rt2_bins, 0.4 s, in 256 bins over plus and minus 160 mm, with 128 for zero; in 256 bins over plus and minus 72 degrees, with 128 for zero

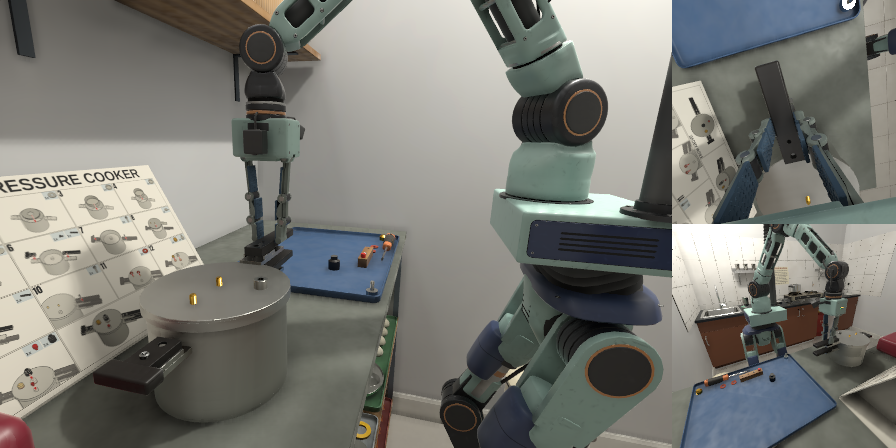R 497 179 973, 0 0 -100, -100 -1 0, 29. Base. Camera 235 719 1124, 25 -94 -23, -97 -26 2

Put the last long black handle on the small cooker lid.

0 128 128 125 128 128 128 255 128 128 128
